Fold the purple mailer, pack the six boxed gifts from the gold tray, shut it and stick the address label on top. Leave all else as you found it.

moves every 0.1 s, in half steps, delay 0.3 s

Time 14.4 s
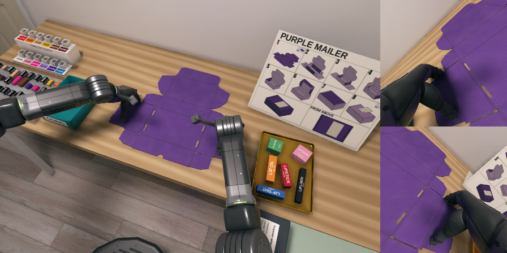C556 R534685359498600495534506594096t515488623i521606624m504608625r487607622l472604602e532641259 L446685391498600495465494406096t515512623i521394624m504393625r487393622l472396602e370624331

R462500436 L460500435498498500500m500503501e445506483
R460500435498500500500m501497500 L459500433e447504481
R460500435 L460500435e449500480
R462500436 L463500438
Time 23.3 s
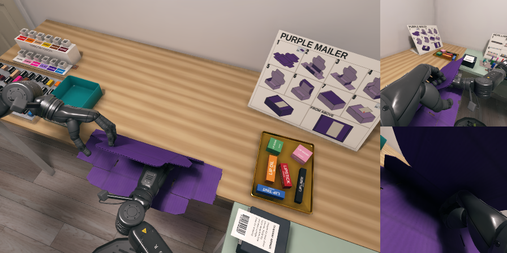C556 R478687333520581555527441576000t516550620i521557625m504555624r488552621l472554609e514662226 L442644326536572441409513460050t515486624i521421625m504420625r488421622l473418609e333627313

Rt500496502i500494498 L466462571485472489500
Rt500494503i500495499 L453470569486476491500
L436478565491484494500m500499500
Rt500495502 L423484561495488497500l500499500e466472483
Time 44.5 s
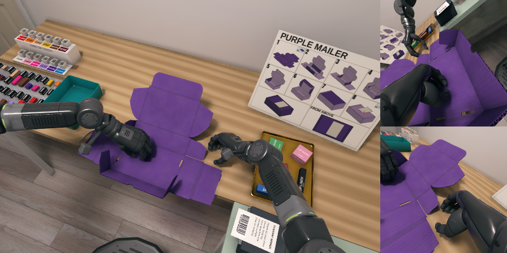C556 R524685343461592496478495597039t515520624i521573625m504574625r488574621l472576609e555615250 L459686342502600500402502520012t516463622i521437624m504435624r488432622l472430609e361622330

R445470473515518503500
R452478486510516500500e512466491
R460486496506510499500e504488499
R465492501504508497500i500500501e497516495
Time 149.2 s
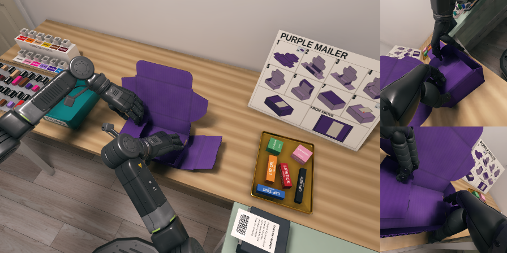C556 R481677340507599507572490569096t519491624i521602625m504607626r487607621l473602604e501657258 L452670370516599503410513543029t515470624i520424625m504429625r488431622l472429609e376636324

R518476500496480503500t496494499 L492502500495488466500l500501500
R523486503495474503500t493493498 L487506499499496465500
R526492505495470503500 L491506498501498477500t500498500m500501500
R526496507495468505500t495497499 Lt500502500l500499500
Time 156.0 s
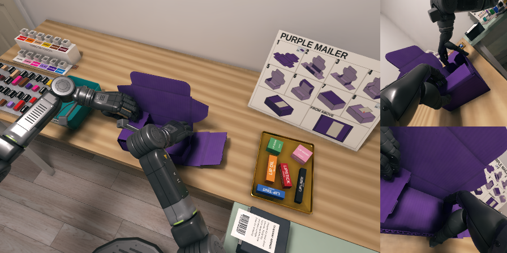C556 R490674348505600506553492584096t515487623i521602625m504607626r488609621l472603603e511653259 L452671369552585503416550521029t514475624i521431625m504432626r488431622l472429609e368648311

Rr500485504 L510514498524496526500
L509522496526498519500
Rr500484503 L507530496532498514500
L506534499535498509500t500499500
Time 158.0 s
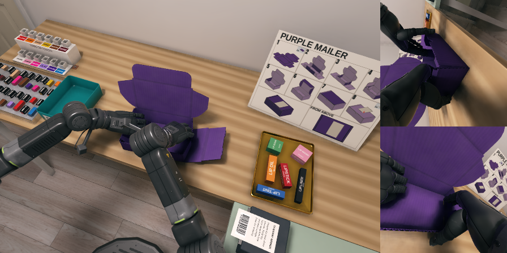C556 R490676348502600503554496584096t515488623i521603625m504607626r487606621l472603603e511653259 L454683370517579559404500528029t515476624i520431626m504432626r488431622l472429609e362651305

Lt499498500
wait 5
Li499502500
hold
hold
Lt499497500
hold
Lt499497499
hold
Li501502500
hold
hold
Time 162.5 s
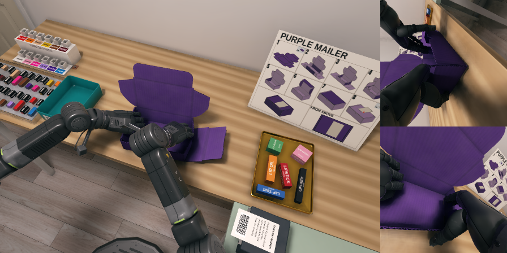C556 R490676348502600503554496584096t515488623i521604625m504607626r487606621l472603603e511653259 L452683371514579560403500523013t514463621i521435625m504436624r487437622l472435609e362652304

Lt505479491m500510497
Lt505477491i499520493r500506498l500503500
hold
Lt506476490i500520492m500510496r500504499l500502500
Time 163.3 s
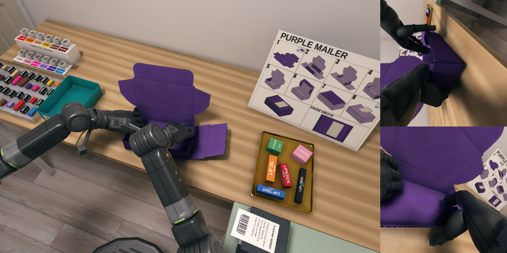C556 R490676348502600503554496584096t515488623i521604625m504607626r487606621l472603603e511653259 L452683371514579560403500523008t514462622i522438625m504439624r487441622l473440609e362652304

hold
hold
hold
hold
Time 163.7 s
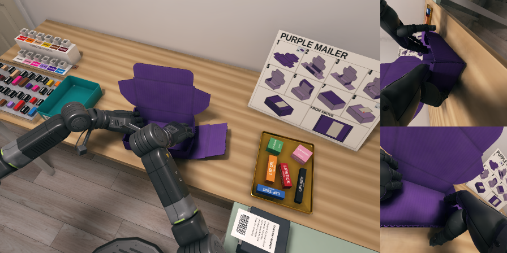C556 R490676348502600503554496584096t515488623i521604625m504607626r487606621l472603603e511653259 L452683371514579560403500523008t515462622i522439625m503440624r488441621l473441609e362652304

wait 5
Lt506477490r500503499
hold
hold
Lt506479491i498519492m501510495r500504499
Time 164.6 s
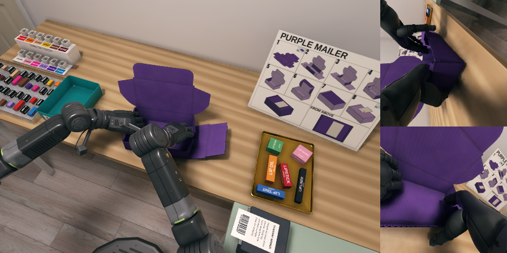C556 R490676348502600503554496584096t515488623i521604625m504607626r487606621l472603603e511653259 L452683371514579560403500523007t515461622i522439625m503440624r488441621l473441609e362652304

hold
hold
hold
hold
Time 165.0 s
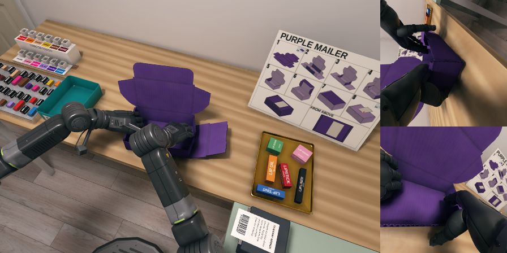C556 R490676348502600503554496584096t515488623i521604625m504607626r487606621l472603603e511653259 L452683371514579560403500523006t515461622i522439625m504440624r488441621l473441609e362652304

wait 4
Lt506479491i497520491r500504498
hold
hold
Lt506477490m501511495l500502500
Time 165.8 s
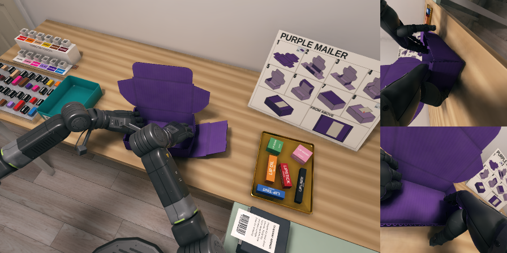C556 R490676348502600503554496584096t515488623i521604625m504607626r487606621l472603603e511653259 L452683371514579560403500523006t515461622i522439625m504441624r488442621l473441609e362652304

hold
hold
hold
R494498499498486500500
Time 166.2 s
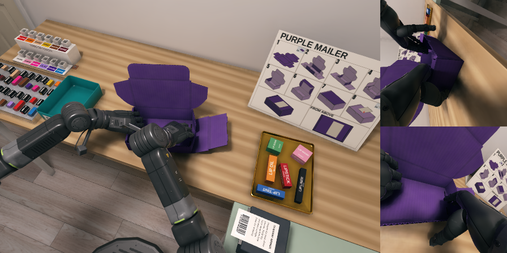C556 R490676348502600503554496584096t515488623i521604625m504607626r487606621l472603603e511653259 L452683371514579560403500523005t516461622i518440624m504442624r487444620l473442609e362652304

R486496503496472503500 Lt504478491i502520492r501501500
R486496503496468503500
R488498502496468503500
R489506504496474503500
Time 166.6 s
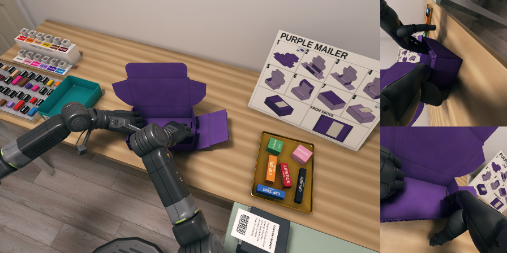C556 R489676348502600503551497586096t515488623i521604625m504607626r487606621l472603603e511653259 L452683371514579560403500523005t517460622i518440624m505442624r487444620l473443609e362652304

R491516508496484503500 Lt503481492i498516494m500508496r500502499
R496530511494492501500 Lt502489496i499512496m499506497r500501499
R501542514490496502500 Lt501494498i499508497m499504498r500501500
R502540512489500504500 Lt500498499i501503499m500501499r500500501
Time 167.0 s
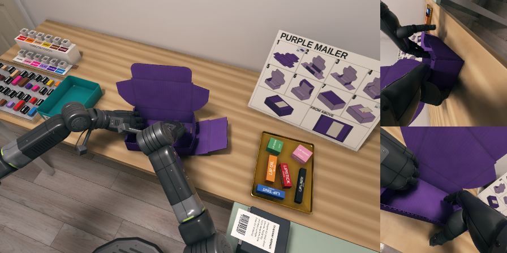C556 R486677349500600499529501596096t515488623i521604625m504607626r487606621l472603603e515652259 L453683371514579560403500523004t517461622i522441625m505442624r488443621l473443609e362652304

R502530508489500504500 L500496498502500500500t500499500i501500500m501500500r500499500l500499500
R503516505483500506500 L502494500512498498500t500500499i501499500m501499500r500498500l500498500
R502510502477500507500 L503492504522496495500t500499499i500501499r500499500l500499500
R502508502471500508500 L503492505525496493500t499499499i500501499m500499499r500498500l500498500
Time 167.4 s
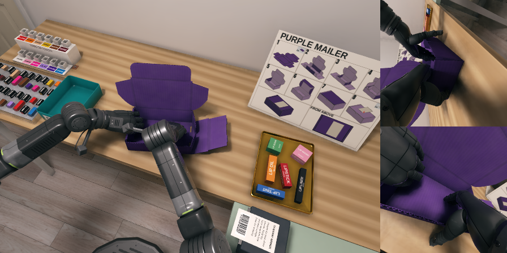C556 R486684352498600493526507596096t515488623i521604625m504605625r487606621l472603603e513651261 L452683371514579560403500523008t517463623i521439625m504441624r488443621l473443609e362652304

R502508502471500508500m501504500 L504494509525496493500t499501499i500499499m500497499r500497500l500497500
R502512500479500506500m501505501 L504494509525496495500r500497500
R501516496 L504494507523496495500i500499499l500498500
Rm501506501 L503498504516496497500m500500501
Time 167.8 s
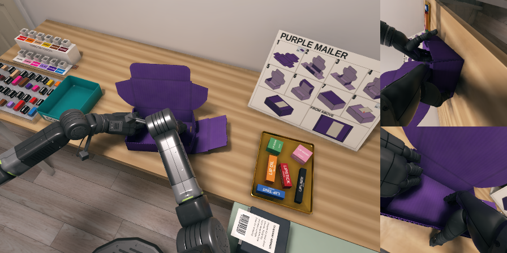C556 R486683354495598480526520594096t515487622i521604625m504604625r487606621l472603603e511648267 L453681372515568571402500521012t518465623i522437625m505440624r488442621l473441609e361654300

Rt500502500m501506501 Lt497503502i499500500m499497502r500497501l500496500
Rm501506501 Lt498499501i499503500m499498501r499500500l500499500
Rt500502500m501507501 Lt499492499i499506499m499500500
Rt500502501 Lt502481494i499512497m500504498r500502500
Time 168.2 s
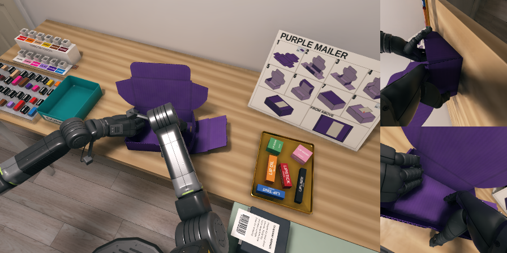C556 R486682354494597477526524594096t515487622i521604625m504604625r487606621l472603603e510646270 L453680373515557581402500518017t517467622i522434625m505437624r488439621l473438609e361657295

Rm501508500 Lt502479492i499512496m500505498
Rt500503500m502509500 Lt502479492i499512496m500506498r500502500l500502500
Rt501504501 Lt503477491i499513496m500505499r500502500
Rm502509500 L504500501500502500500t503475489i499514495
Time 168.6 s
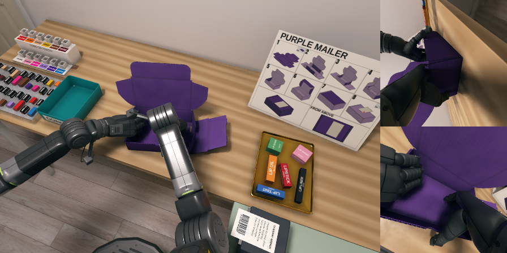C556 R486682354494597477526524594096t515489623i521604625m504604626r487606621l472603603e510646270 L453680373515557581402500518012t515465623i521437625m504438624r487439621l473437609e361657295

Lt504472486i499515494m500504498
Rm502510499
Rm502510499 Lt504471486i500516494m500506498r500502500l500502500
hold
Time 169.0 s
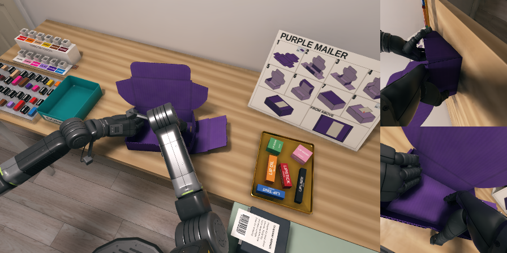C556 R486682354494597477526524594096t515491623i521604625m504604626r487606621l472603603e510646270 L453680373514558581401500517008t515463623i520440624m504441623r488441622l473439609e361657295

Rm502511499
Rt501501500 Li499515495
hold
Rm502511499
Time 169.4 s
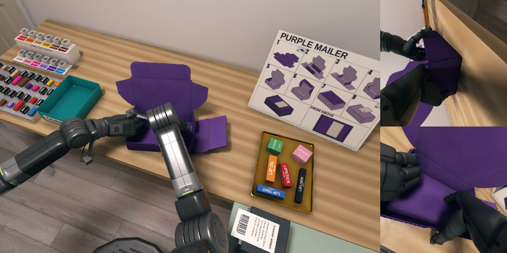C556 R486682354494597477526524594096t515491623i521604625m504605626r487606621l472603603e510646270 L453680374514558580401500517006t515462623i521441624m504442623r488443622l473441609e361657295

hold
Rt500501500m502512498
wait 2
Rm502513498
hold
Rt500500501
Rt500497500
Rm502513498
Rt500497499m502514498
hold
Lm501506497
hold
Rt500500501
hold
Rm503515498
hold
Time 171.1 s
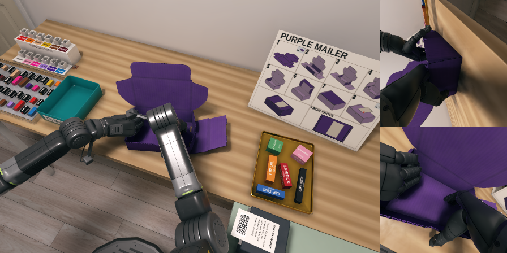C556 R486682354494597477526524594096t515487623i521604625m504605625r487606621l472603603e510646270 L453680374514558580401500517006t515462623i521441625m504442623r488443622l473441609e361657295

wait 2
Rt500502500
Rm502515497
hold
Rt500499500
hold
Rm502516497
hold
Lt504476489i500509497
Lt502488496i500506498m500503499
Rt500504501i500499500m502514497r500499500l500499501 Lt499500500i499500500m500499500
Rt500506502i500498501m500504500r500495500l500498501 Lt500501500i499499500r500499500l500499500
Rt500510503m500501500r500494500l500497502 Lt500501500i500499500m500498500r500498500l500498500
Rt500514503i500498500m500498500 Lt500500499i500499500m500498500r500496500l500497500
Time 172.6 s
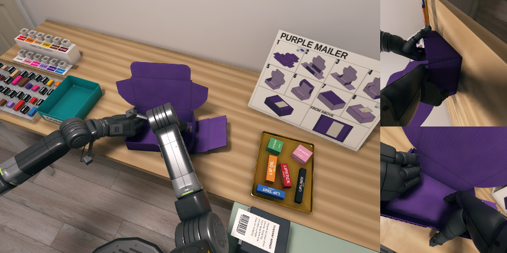C556 R486682353494597477526524594096t515487623i521604625m504606626r487606621l472603603e510646270 L453680374514558581401500517006t515463623i521441625m504442624r488443622l473441609e361657295

Lt500500499i500498499m500497500r500496500l500496500
Lm500498500
Rt500505500 Lm500500499
Rt500504501 L501502504500494500500m500501500
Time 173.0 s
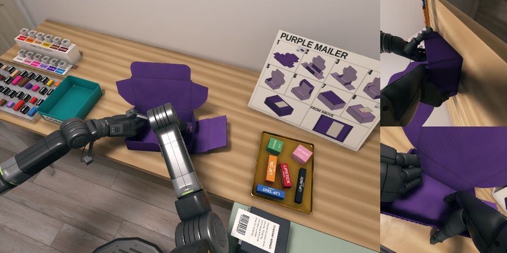C556 R486682354494597477526524594096t515492624i521601626m503605625r487601621l473601604e510646270 L453680373515557581402500518013t515467624i521438625m504440624r488441622l473439609e361657295

Rt500506500i500498501m501497501r500497500l499499501 L501502504500484500500t499499499
Ri500497501m501496501r500496500l499498501 L501502504500484502500t500501501i501499501m500496502r500499500l499499500
Rt500507500 Lt501498500i501501500m500498501r500501500l499501500
Ri500498500 Lt501494499i500503499
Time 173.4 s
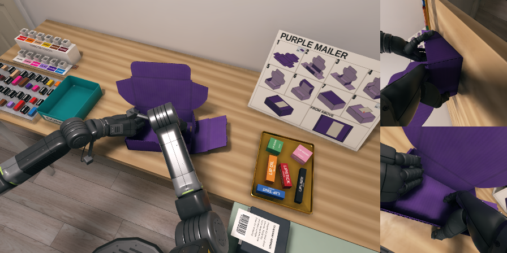C556 R486682354493597477526524594087t516500625i521599626m503604624r487600621l473599605e510646270 L453680374514557581401501517015t515467623i520435625m504439623r487438622l473436609e362658295

Rt499505500i500498500m500495502r500498500l500499501 Lt500503501i500502500m500499501r500497500l500498500
Lt500505501i500502500l500497500
Lt500506502r500497500
Rt500505500i500498500m501494502r500498500l500499500 Lt500502501i500501500m500501500r500501500l500501500
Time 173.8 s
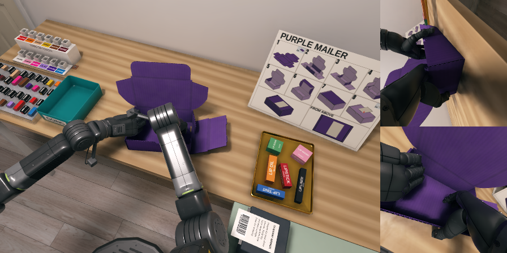C556 R486682354493597477526524594082t516503625i521597627m504604624r487597621l472597606e510646270 L453680374508557582400500510016t515466623i521434625m504436625r487439622l472436609e366660292

Lt500495500m500506500r500505500l500506500
Rt500503500 Lt500493500i499500500r500505500
Rt499500500i500501499m501495501 Lt500494500i500501500m500506500r500505500l500506500
Rt499499500i500502499 Lt500495500i500501500m500500499r500505500l500506500
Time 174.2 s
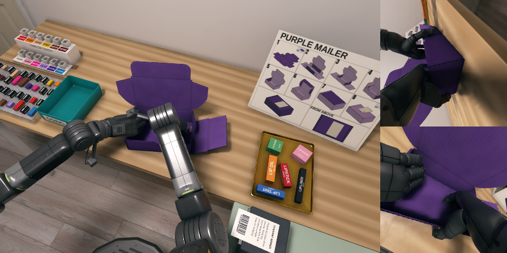C556 R486682354493597477525524594080t516504625i521595627m503604624r487595621l472594607e510646270 L453680374508557582400500510021t515471625i521435625m504435626r487436622l472434609e366660292

Rt499498500i500503499 Lt501492497i500505499m500504498r500503500l500502500
Rm501496502 Lt502479491i500511496m500508496
Rt499499500i500502500 Lt504469485i499518494m500512495r501505498
Lt504469484i499516494r501506498l500499500
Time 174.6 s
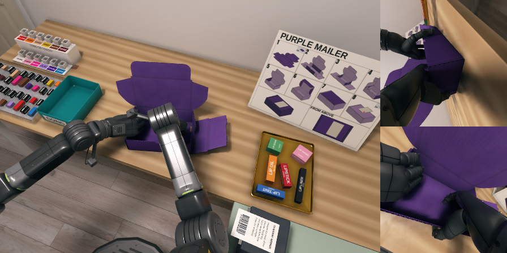C556 R486682354494597477526524594080t516504625i521594626m503603623r487594621l473592608e510646270 L453680374508557582400500510014t515466625i521435626m504439626r487442622l472441609e366660291

Rt500499500m501497502 Lm501510495r501507497
Lt505470485i500512496m501510496
L504496499502500498500l500501500
Rt500502500
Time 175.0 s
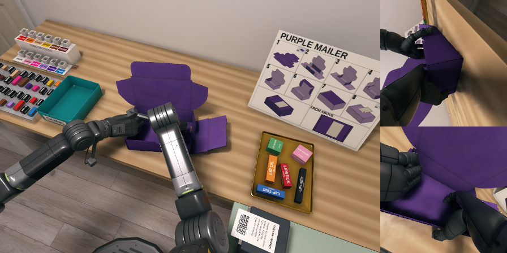C556 R486682354494597477526524594084t515501625i521596626m503603624r487594621l473592608e510646270 L453681374507558581400499509006t514462623i520441624m504442625r488443622l472442609e366660292

Rt500503500i500499500m501496502
Rt500504500
Rr500499500l499503499
Rt499501501r500500501 L504504499t504475489i499508497m500508497r500505498
Rt499498501i500501500m501494502r500501500l499503499 L504512499t504479491i499506498m500506497
Rt499492500i500505500m501498502r500507500l500507497 L502520500t503482492i499504498
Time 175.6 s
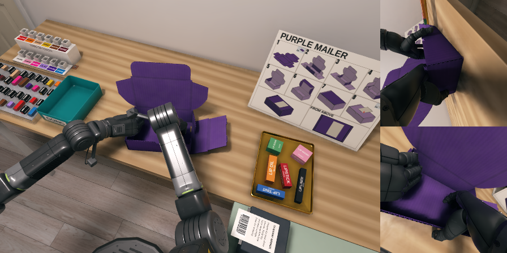C556 R486682354494597477526524594083t516502624i521596626m503603624r487594621l473592608e510646270 L453681374507557582400499509005t515462623i521441624m504442625r488443622l473442609e366660291

Rt500487498i500510498m501503501r500510500l500510495 L502528500t504483494i500503499m501505498
Rt500487497l500508496 L502530500t504484494i500502499m501504498r501504498
Rt500492498i500505499m501503502r500506500l500505497 Lt503485495i500503499r501502499
Rt500497499m501503502r500504500 L500530500t503485495
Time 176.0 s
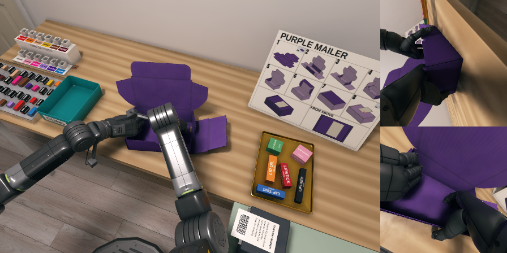C556 R486682354494597477526524594087t515499625i521598626m503604624r487595622l472596607e510646270 L453681374508557582400500509006t514463623i521441624m504442625r487443621l473442609e366660291

Lt503486495r500501500
Rt500501500l499502499 Lm500503499
Rm501504501 Lt504486496i500502499
Lt504487496
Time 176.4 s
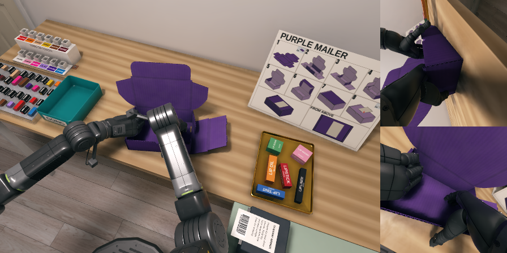C556 R486682354494597477526524594096t515487623i521606624m503605625r487605622l473603603e510646270 L453681374508557581400501509007t513463623i521442624m504443625r488443621l473442609e366660291

hold
Rm502505501
hold
hold
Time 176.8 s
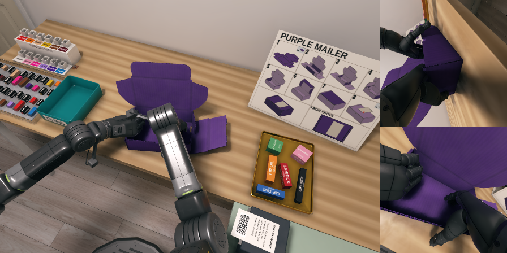C556 R486682354494597477526524594096t515488623i521606624m504605625r487607622l472605602e510646270 L453681374508558581400501509007t512464624i521442624m504442625r487443622l473442609e366660292

Rm502506501
hold
hold
Rm502507500
hold
hold
Rm502508499
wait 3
Rm501508499
Rm501509499
L500532502
hold
L500532500
Rm502509499 Lt502493498i500501500m500501499
Lt501500500i500499500m500501500r500501500
Lt500501500m500499500r500499500l500499500
Lt501501500i500498500m500498500r500498500l500498500
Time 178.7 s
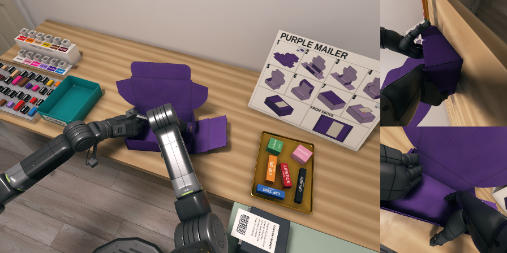C556 R486682353494597477526524594096t515488623i521606624m504606625r487607622l472605602e510646270 L453682374508558581400501509007t512464624i521442624m504443625r487443622l473442609e366660292

hold
hold
Rm501510499 Lt501497499
Lt502497499
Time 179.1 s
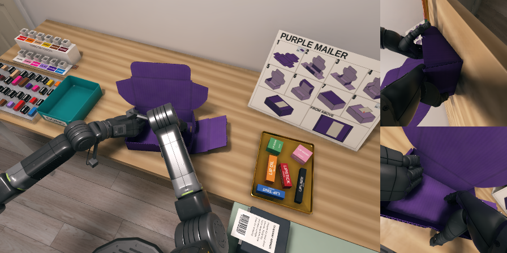C556 R486682353494597477526524594096t515488623i521606624m504605625r487607622l472605602e510646270 L454682374508559580400501509012t511468624i521440624m504441625r487443622l473442609e366660292

Lt502496499
Rm501511499
Lt502496499
Lt502495499i500501500
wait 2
Lt502495499
Lt503494499i500501499
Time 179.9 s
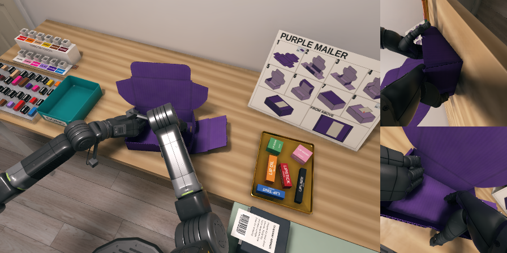C556 R486682353494597477526524594096t515488623i521606624m504606625r487607622l472605602e510646270 L454682374508559580400501509013t511468624i521439624m504440625r487441622l473440609e366660292

Rm502511498
hold
Rm502512498
Lt503494499
Rm501512499
Lt503493499i500502500
hold
Lt503493498
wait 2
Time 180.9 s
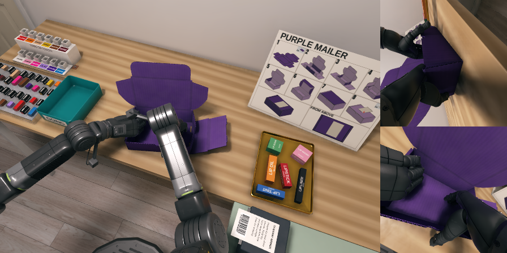C556 R486682353494597477526524594096t515488623i521606624m504606625r487607622l472605602e510646270 L454682374508559580400501509012t512467624i521439623m504440625r487441622l473440609e366660292

hold
hold
Lt503493498
hold
Rm501513498
hold
hold
Lt503492498
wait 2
Rm502513498
hold
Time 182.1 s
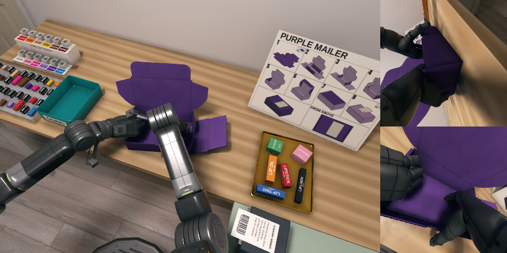C556 R486682353494597477526524594096t515488623i521606624m504606625r487607622l472605602e510646270 L454682374508559580400501509011t512466623i521440624m504440625r487441622l473440609e367660292

Lt503492497
hold
Li500501499
hold
hold
Rm501514497 Lt503491498
hold
Li500501500
hold
hold
hold
Lt503491498i499501500
hold
hold
Li500501500
Rm502513498
hold
Li501501500
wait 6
Rm501514498
hold
Lt503491497
Li499501499
hold
Rm501514498 L498520502
L498504500
Rt500504502i500495502m501508500r500496500l500497502 L498492500504502501500
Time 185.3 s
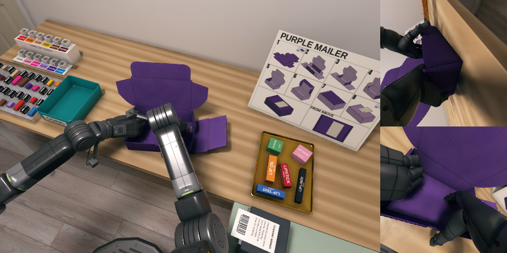C556 R486682353494597477526524594096t515488623i521606624m504606625r487607622l472605602e510646270 L453682374507559580400501509011t512466624i521440624m504440625r487441622l473440609e367660292

L498490502496502501500
Rt500506502i500492501m501500500r500496500 L500490500486502501500i501501500e503494514
Rt500505501i500495500m500497499r500496500l500496502 L502494500476500501500t500493498m500501500
Rt500504501r500496500 L504500499468500503500t499494499
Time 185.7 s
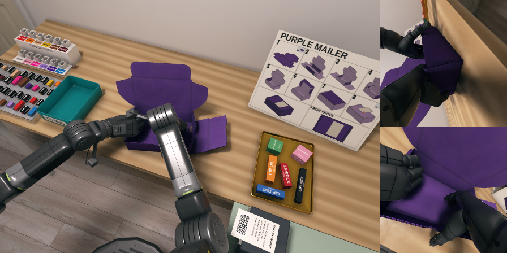C556 R486682354494597477526524594096t515488623i521605624m504605626r487606622l472604602e510646270 L453681374507560580400500509010t514465623i520439624m504440625r487441622l473440609e366660292

Ri500499500m500494501r500496500 L502502500466500505500t498495499i500502499
Rt500504501m501497501r500495500l500498501 L502502498464500505500
Rt500510502i500498500m501496501r500495500l500496502 L502504500464500503500t500495498i500502499
Rt500514503i500496501m501495502 L502504502464500503500t501496499m500502500
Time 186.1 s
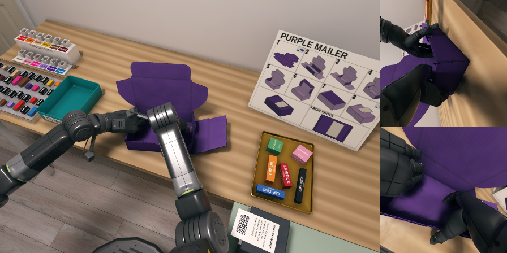C556 R486682354494597477526524594095t515491624i521597626m503604624r487600622l472599605e510646270 L453681374507572569400500509010t514464623i521439624m504440625r487441622l473440609e367658297

L502504502464500503500
L502504502464500503500m500502499
Ri500499500 L500504502464500505500t503496499
L500504502464500505500t503497499i499501500
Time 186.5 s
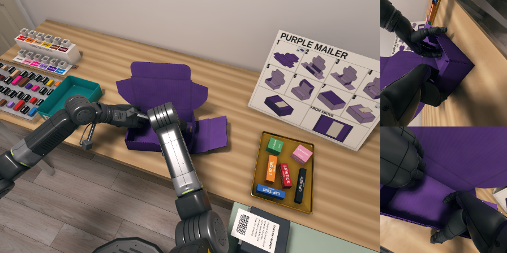C556 R486682354493597476526525594091t515493624i521595626m503604624r487595622l472596607e510646270 L453682373505587548400500509009t510464623i521440623m504440625r487441622l473440609e371653305

L501504504464500503500t504497499
L502504502472500502500
L502502502486500503500
Lt502497500i500501501m501501500
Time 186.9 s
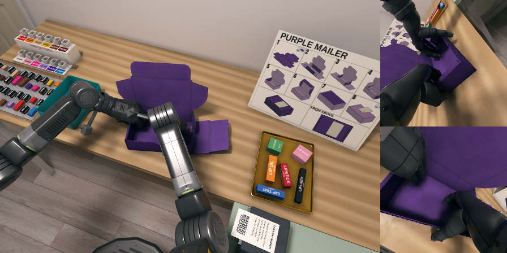C556 R486682354493597476526525593087t515496625i521592626m503604624r487594622l472595607e510646270 L453683372502597523400500509009t511464623i521440623m504441625r487441622l473440609e376649312

L500500500500500500500t502498500
hold
Li501500500m500501500
Lt503490497i501502499m499502499r500503500l500501500
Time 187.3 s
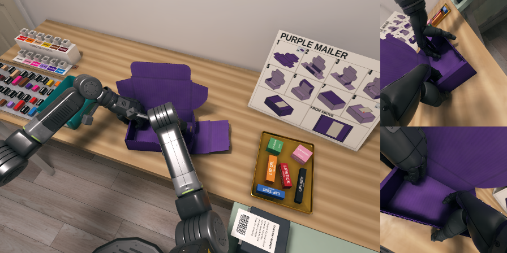C556 R486682354493597476526525594087t515496625i521592626m503604624r487594622l472595607e510646270 L453683372501599510400500509009t512465623i520440623m504441625r487441622l473440609e380646315

Lt504480493i500507498m499505498
Lt504477491i500509497m500506497
Lt504476490i499510496m500506497r501505498
Lt504475488i499511495m500507497r501506497
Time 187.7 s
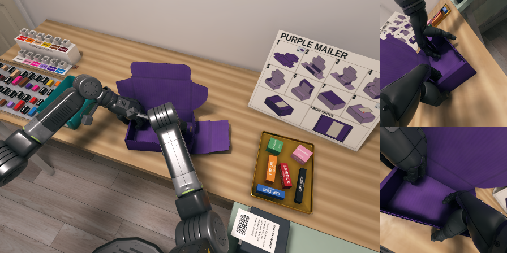C556 R486682354493597476525525594087t515496625i521592626m503604624r487594622l472595607e510646270 L453683372501599511400500509008t513464623i521441624m504441625r487442622l473441609e379646315

Lt505472486i499513495m500508497r501507497
Lr501506498
Lr501505498
hold
R501514494t500506501i500501500r500501500l500501500
R503504493t500501501i500505500m501497502r500504500l500504498
R503484493t500495499i500510499m501499501r500508500l500507496
R503450495t500491498i500512498m500504501r500508500e520474518
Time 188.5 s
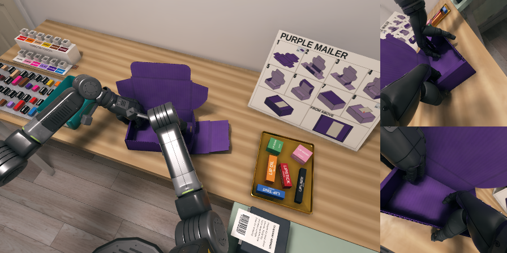C556 R486682354493597476526525593087t515496625i521592626m503604624r487594622l472595607e510646270 L452683372501599511400500510004t513461623i520443624m504442625r488443622l473441609e379646315

R500416498m500505500r500507500l500507497e541450530
R495400495r500506500l499506497e551434536 Lt503473486m501508496
R488414492500494500500t500503501i500499500r500499500l499502499e543440530
R487448495500480498500t500511503i500496501m500498500e524462517
